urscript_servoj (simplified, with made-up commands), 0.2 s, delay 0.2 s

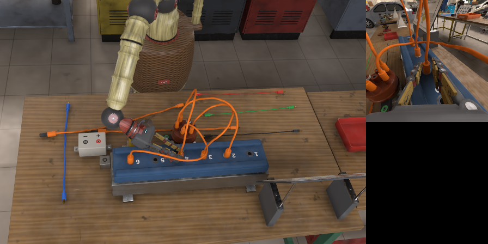R joints 25 32 50 47 72 75 54, 778 -65 991, 40 83 -39, 90 -43 0, 29. Torso joints 217. Base. Camera 1589 -351 2262, -59 21 -78, 20 97 11
servoj([0.4351, 0.5573, 0.8711, 0.8121, 1.2583, 1.3119, 0.9344])
rq_move(199)
set_torso([0.217])
set_base([0.000, 0.000, 0.0000])

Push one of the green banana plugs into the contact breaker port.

servoj([0.4473, 0.5501, 0.8695, 0.8170, 1.2509, 1.3222, 0.9351])
